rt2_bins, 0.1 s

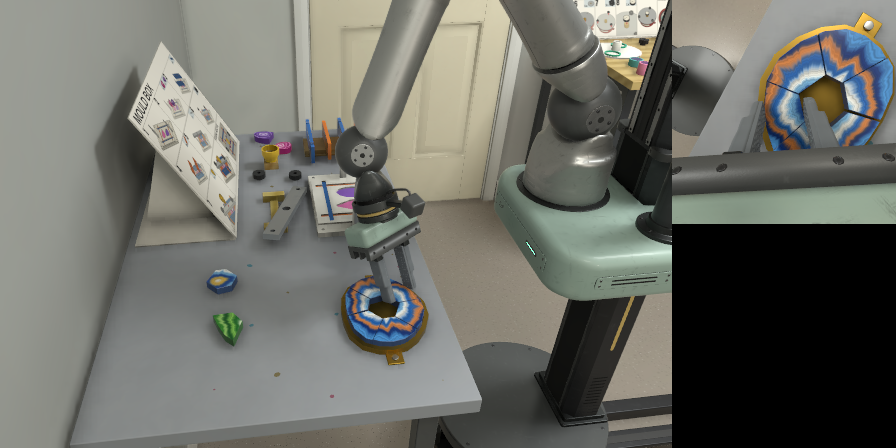R 391 189 28, -23 33 -91, 82 57 0, 38. Camera 572 840 612, -10 -82 -57, -99 13 0

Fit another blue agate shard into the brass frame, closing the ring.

0 128 128 128 128 128 128 144
